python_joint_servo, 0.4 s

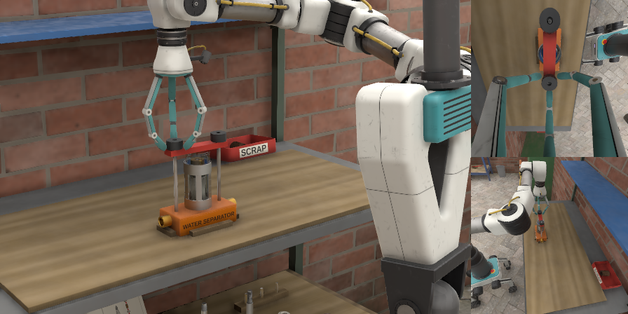R joints 109 27 -88 97 104 -97 -66, 602 -50 204, 0 1 -100, -74 68 1, 40, tips 0 -26 199, 23 13 199, -23 13 199. Torso joints 291. Base. Camera -491 1066 637, 61 -74 -29, -77 -64 -1
arm.servo_j([1.900, 0.475, -1.528, 1.695, 1.806, -1.691, -1.160])
arm.gripper.move(0.040)
arm.move_thumb(0.000, -0.026, 0.199)
arm.move_index(0.023, 0.013, 0.199)
arm.move_middle(-0.023, 0.013, 0.199)
torso.move(0.291)
base.move(0.000, 0.000, 0.000)

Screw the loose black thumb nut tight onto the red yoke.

arm.servo_j([1.839, 0.466, -1.451, 1.691, 1.761, -1.752, -2.257])
arm.move_index(0.022, 0.012, 0.199)
